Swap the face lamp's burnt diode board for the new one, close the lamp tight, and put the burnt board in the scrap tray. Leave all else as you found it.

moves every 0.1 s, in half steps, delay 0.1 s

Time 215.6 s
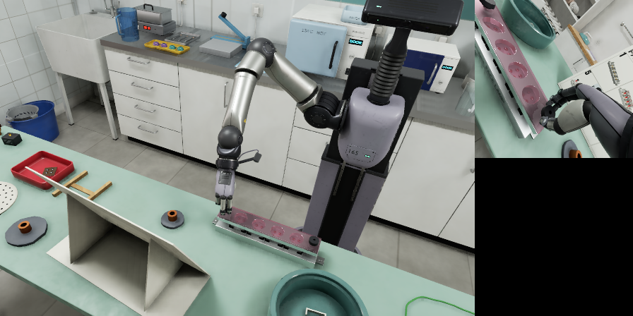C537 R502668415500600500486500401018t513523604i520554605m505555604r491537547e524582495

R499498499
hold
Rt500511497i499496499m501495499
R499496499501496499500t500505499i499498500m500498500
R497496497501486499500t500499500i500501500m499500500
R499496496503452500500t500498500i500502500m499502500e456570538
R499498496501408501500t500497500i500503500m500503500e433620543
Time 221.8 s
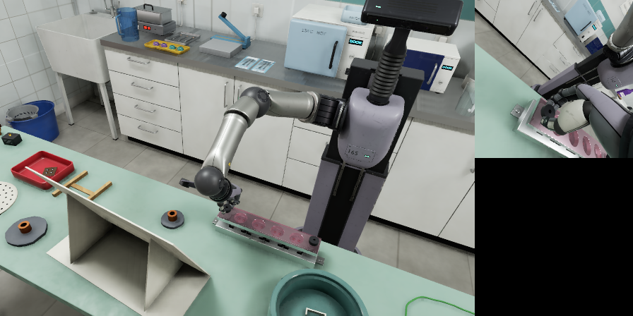C537 R502668414499600500573501568018t512524604i520555605m505555605r492536547e517606461

R500498503499654499500e465492601
R501498501499654499500
R503498503499654499500
R503498503499654499500
R503498500499652499500
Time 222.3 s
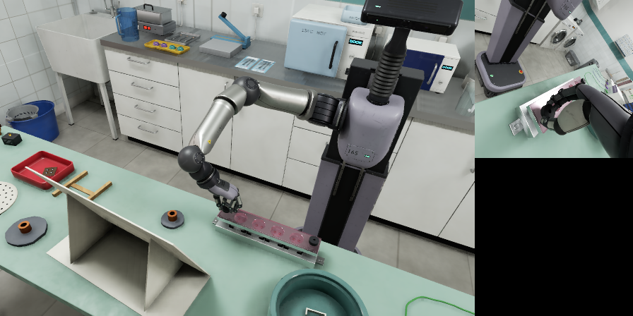C537 R502668415498600501596502471018t512524604i520556605m505555605r492536547e512604483

R503498500496652498500e508482626
R506498497496652498500i498489497m500492497r500501500
R506498497494650500500
R503498497496646498500
R501496499494610500500
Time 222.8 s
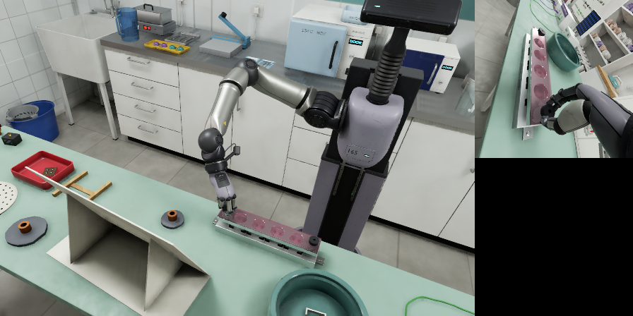C537 R502669415499600502524502403018t512524604i519555605m505554604r492536547e517592499

R500496500496568501500
hold
hold
hold
R501498499500500500500
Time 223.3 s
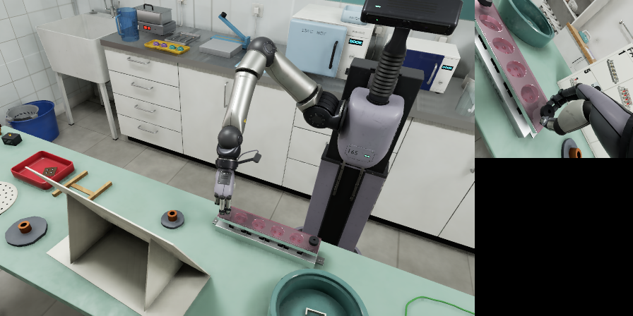C537 R502668415500600500485500401018t513523604i519555605m505554604r492537547e524581494

R501498499500498500500t502512497i500495499m500497499
R501498499500492500500t500502500i500499500m500499500
R501498499500472500500t500499500i500501500m500501500
R502498496501430499500t500498500i499502500m500503500e442596546
R502500496501390499500t500497500i500504500m500504500
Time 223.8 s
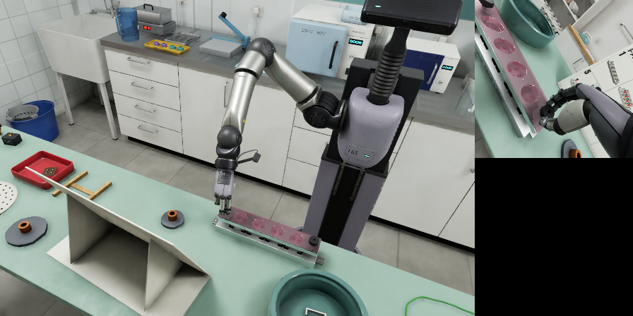C537 R502668414500600500493500400021t513521605i520556606m505555605r492537547e520586498

R499500499500364500500t500496500i500505500m500506500r500499501
R497498500499352499500t499496499r500499504
R497498503499348499500r500499504e473564413
R503496500497346497500t499499500r500499505e487544386
R506498500497346497500m500501501r500499504
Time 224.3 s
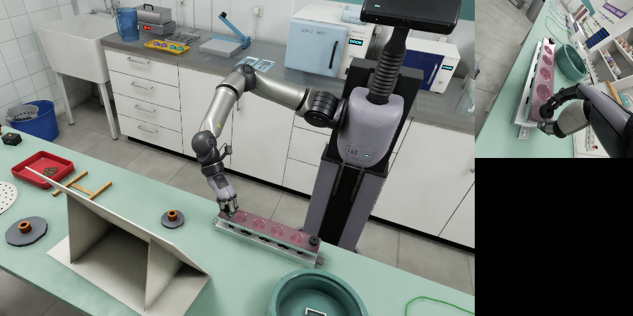C537 R501668414499600502575502434032t513516604i519561606m505561605r492535551e511605489

R507498499499346496500r500499504
R507500499500346497500t500501500
R510500499501348499500
R508498500501348499500
R507498502501348501500
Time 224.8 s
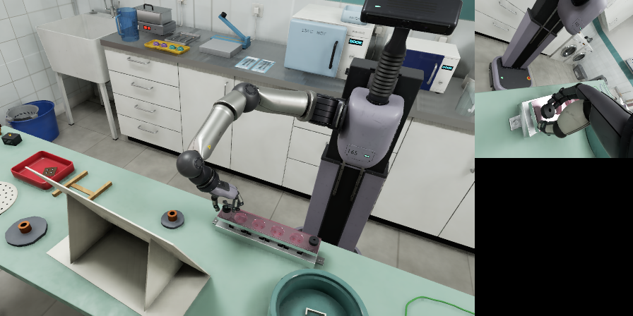C537 R502668414500600499595500532033t512516604i519561606m505562606r492534555e515608465

R504496502501346501500
R504496502501346501500
R501496501501346501500
R501496501501348501500
R501498501501348501500
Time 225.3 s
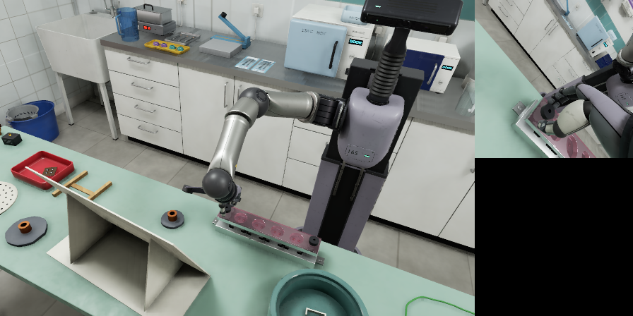C537 R502668414500600499519501598032t512516604i519561606m505562606r492534555e519603459

R503498503501348501500
R503498503501348499500
R501496501501348499500
R501496501500348500500
R503496500500348500500
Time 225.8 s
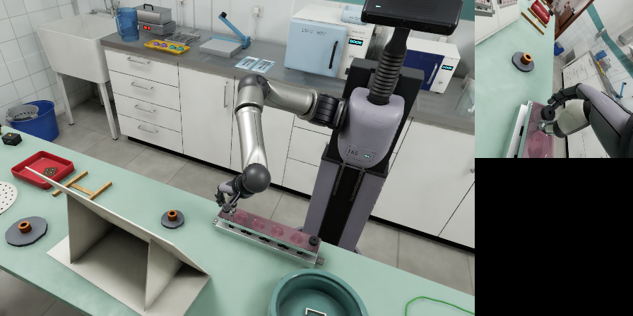C537 R502668415500600500425500566032t512516604i519561606m505562606r492534555e516597471

R503498500500348500500
R503498500501348501500e468550639
R504498499499348501500
R504498499499348501500
R504498499499350501500
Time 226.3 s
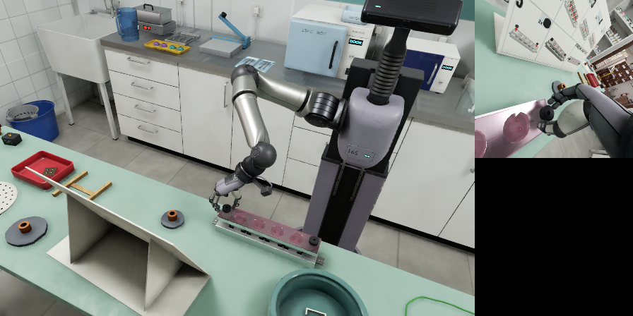C537 R501668415501600500405501468032t512516604i519561606m505562606r492534555e511607498

R503498497500364503500
R503498497498406504500
hold
R501500499499482501500
hold
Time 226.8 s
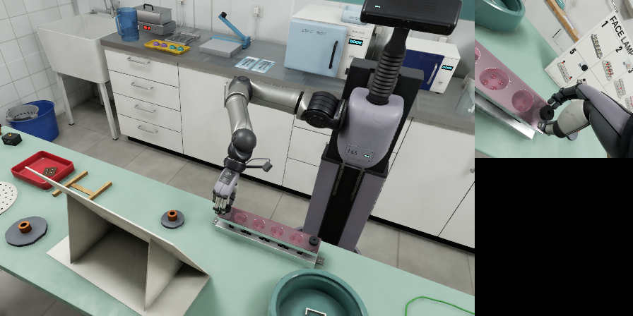C537 R502668414500600500450500413032t512516604i519561606m505562606r492534555e511621510

hold
hold
R501498499500506500500t500502500i500498500m500498500
R501500499500512500500t500510500i500489500m500489500
R504500499500516500500t500503500i500498500m500498500
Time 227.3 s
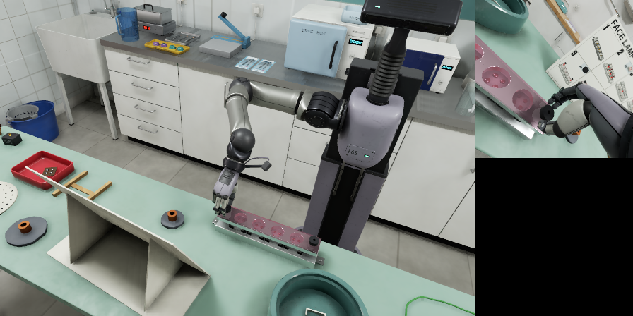C537 R502668414500600500449500414030t512517604i519560606m505561606r492534555e511621510

R504500499500524500500t501509498i500496499m500496498r500500499
R504500499501558499500t502515496i499495498m500495497r500500497e497452465
R501498499501598499500t502519494i499492497m500492496
R502498496501630501500m500493497e503396391
R500498494500646503500t502518494i499490497m500491497r500500498
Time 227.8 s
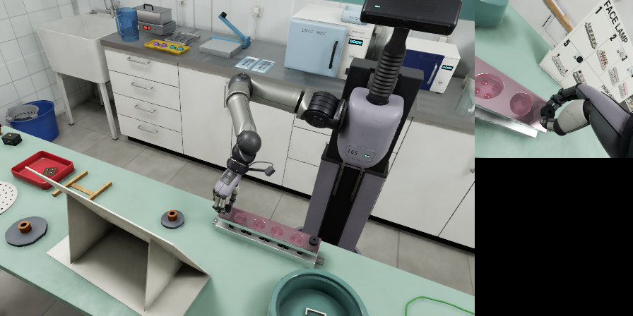C537 R502668415501600501422502437019t512524604i520556605m505556604r492534553e511610501

R499498496498650504500i499491498r500500498
R500498497498652504500r500500498
R500498497500652503500r500500498
R500498497500652503500
R499498499500652500500i499493498r500501498
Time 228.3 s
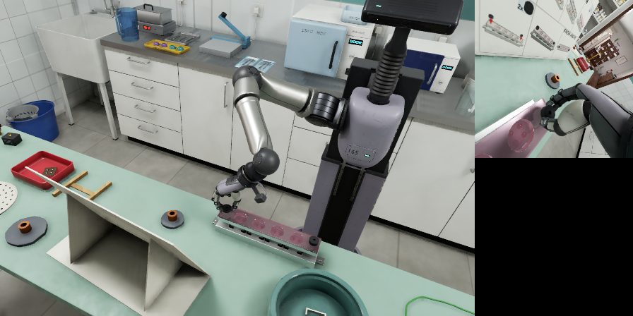C537 R502669414500600500406500534019t511523604i520554605m505555604r492534550e515598474

R500498500500652500500
R500498500500652500500e530512420
R500498500500652500500t505519494r500501499
R500498500499652501500
R501498501499654501500
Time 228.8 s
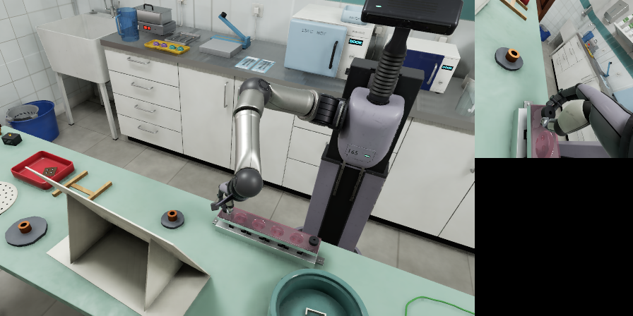C537 R502669414500600501481499598018t511523604i520554605m505556605r492536548e520601459

R501498501500654500500
R500498500499652499500
R500498500499652499500
R501498501497652500500
R501498501500654500500
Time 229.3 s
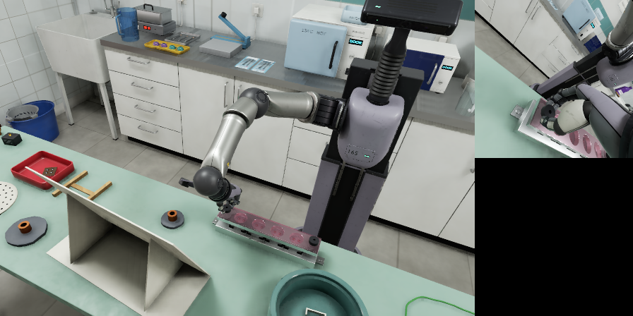C537 R502669415499600500581500558018t513524604i520555605m505556605r492536548e517607462

R501498501500654500500
R501498501499654499500
R501498501499654499500e477488636
R501498501497652500500
R501500499497652500500
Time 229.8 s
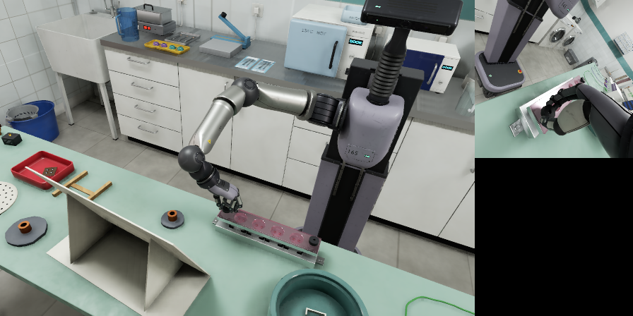C537 R502669415499600501595501469018t513524604i520555605m505556605r492536548e511605484

R501500499497652500500
R503500497496652498500
R503500494494644500500e536426559
R502498496494636500500
R500498497494606500500
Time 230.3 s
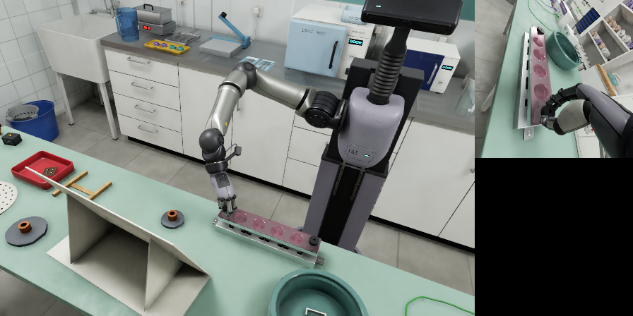C537 R502669415499600502523502403018t514524604i520554605m505555604r492536548e515596502

R500498500497566500500
R499498499497530500500
hold
hold
hold
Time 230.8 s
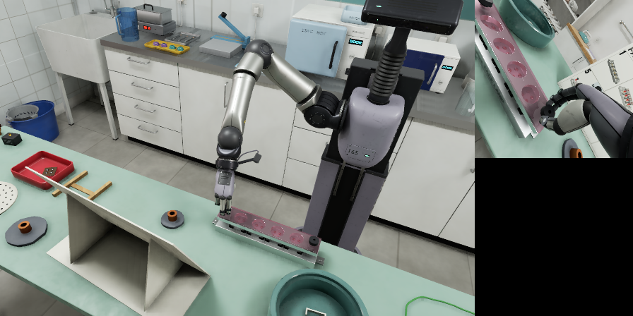C537 R502669415500600500485500401018t514524604i520554605m505555604r492536548e522584497

R500498497500494500500t500513496i499494498m500494498
R499498499500482500500t500504499i500498499m500498499e484528518
R500500497501446501500t500499500i500501500m500501500
R502500496501406501500t500498500i500502500m500503500
R500500497500372500500t499497500i500504500m500504500
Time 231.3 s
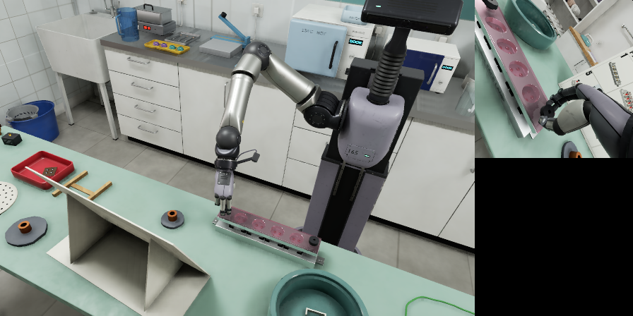C537 R502669414500600501500501400021t515521604i520555605m506556604r492536548e517593501

R496500501500356500500t499497500i500505500m500505500
R494498503499350499500t497497500i500505501r500499504
R500496500497346497500r500498505e487526383
R506496497499346496500m500501501r500498506
R509498497499346496500t499500500m500501501r500499504
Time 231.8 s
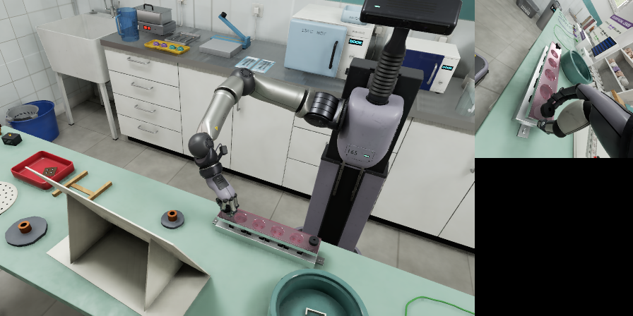C537 R501669414498600501583502444032t513517604i520562606m506561605r492534552e511607487

R509500497500346497500r500500503
R507498499500346497500
R507498499501346499500
R506498500501348499500
R504498502501348499500
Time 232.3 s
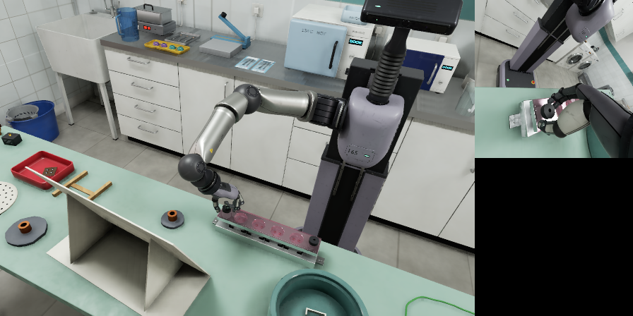C537 R502669414500600499590501544032t513517604i520562606m506562605r492534555e516608463

R503498503501348501500
R501496504501346501500
R503496503501346501500
R503496503501348501500
R501496501501348501500
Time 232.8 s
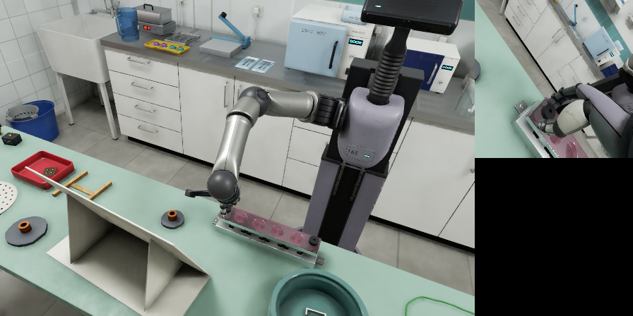C537 R502669414500600500506500600032t513517604i520562606m506562605r492534555e519602459

R501496501500348500500
R501496501500348500500e479478577
R501498501500348500500
R501498501500348500500
R503498500500348500500
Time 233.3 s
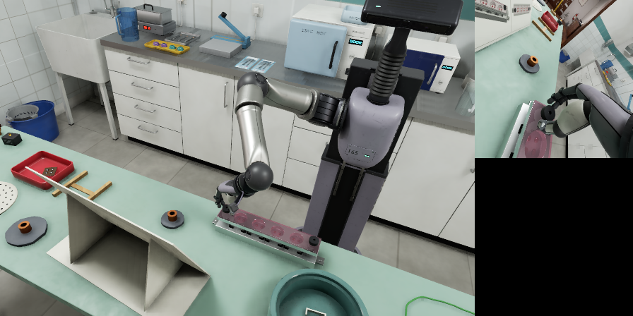C537 R501669415500600500417500556032t513517604i520562606m506562605r492534555e516598474

R503498500501348501500
R504498499501348501500
R504498499500348500500
R504498499499348501500
R504498499499354501500
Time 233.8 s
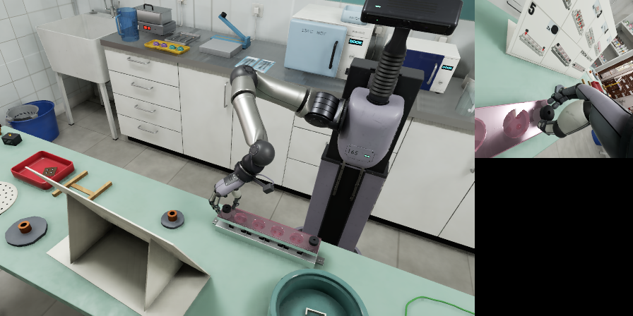C537 R502669415501600501410502456032t513517604i520562606m506562605r492534555e511609501

R503498497497388503500
hold
hold
R501500499499490501500
hold
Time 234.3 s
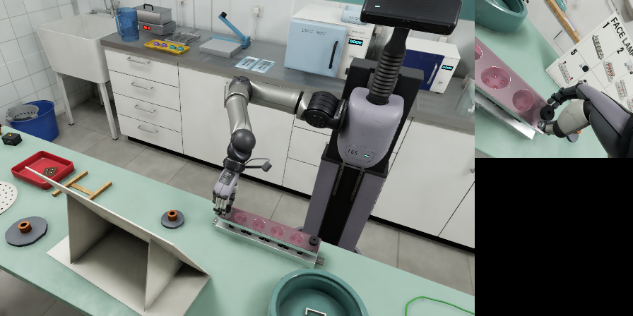C537 R502669414500600500450500414032t513517604i520562606m506562605r492534555e511621510

hold
hold
hold
R503498500503506500500t500507500i499493500m500493500
R503498500503512500500t500512500m500488500
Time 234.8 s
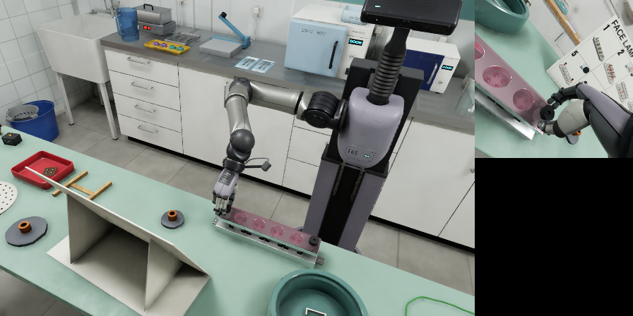C537 R502669414500600499450499413029t513518604i520560606m506560606r492534555e511621510

R504498499503518500500i500493499m500494500
R503498497500526500500t500498500i500493500m500494500
R503500497500560500500t501507498i500495499m499496498e497456465
R503500497500598500500t503516495i499492497m499493496r500500497
R503500497500630500500t504523492i498491496m499491495e504404393
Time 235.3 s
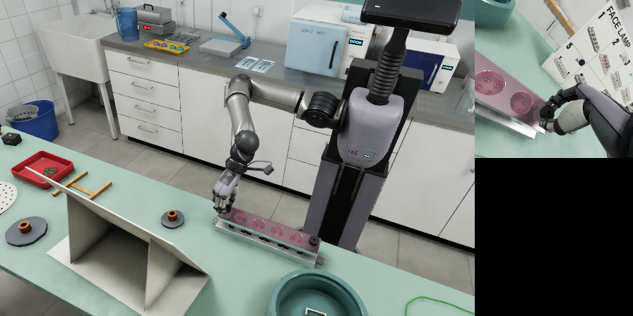C537 R502669415501600501428501431019t512522605i520554606m505554605r492534555e511614505

R502498496500644503500t503519494i498492497m500492496
R502498496500650503500t503520493i498490497r500500498
R500498494498652504500r500500498
R502498496500652503500t504520493r500500498
R500496497500652503500t505520494i499491497r500500498
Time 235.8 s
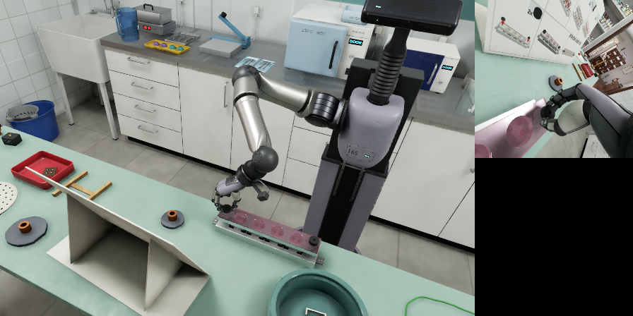C537 R502669415501600500403500524018t510522604i520553605m505553605r492534551e514598479

R500496497500652503500
R500498497501652501500t506520494r500501498
R500498497500652500500e527514417
R500498497500652500500
R499496499499652501500t507520493r500501498
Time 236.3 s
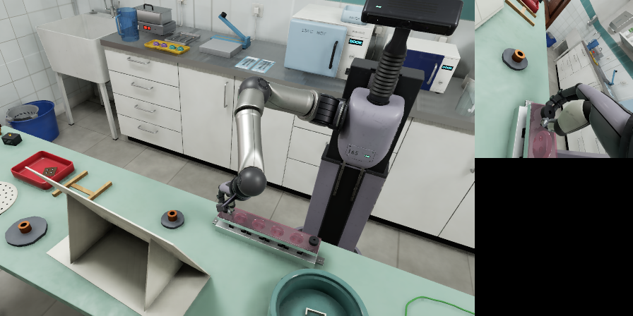C537 R502669415500600501471500596018t510523604i520554605m505554605r492535548e519600461

R499498499499654501500
R497498500499654501500
R497498500500654500500
R499496501500652500500
R497496503500652500500
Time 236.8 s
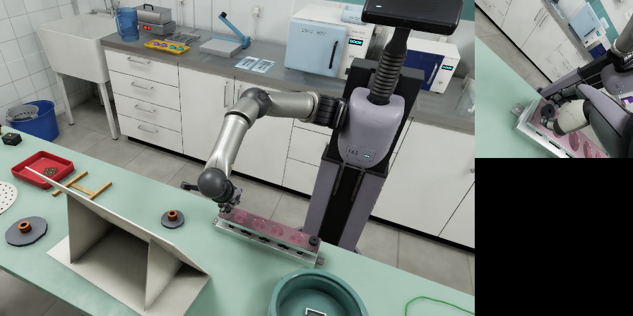C537 R502669414499600501568500574018t513524604i520555605m505554605r492536547e518606459

R498496504499652501500
R498496504497654500500
R500496503497654500500
R500496503499654499500e477490636
R500496503499654499500t504518494i498488496
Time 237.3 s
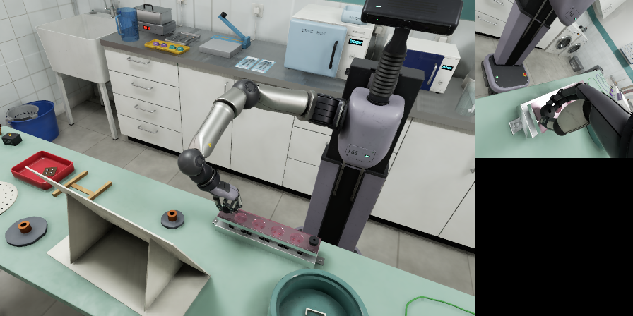C537 R502669414499600501598502479018t513524604i520555605m505554605r492536547e512606479

R501496501497654500500
R501496501496654501500e505496635
R503496500494652500500
R504496499494644500500e536424559
R504496499493636498500
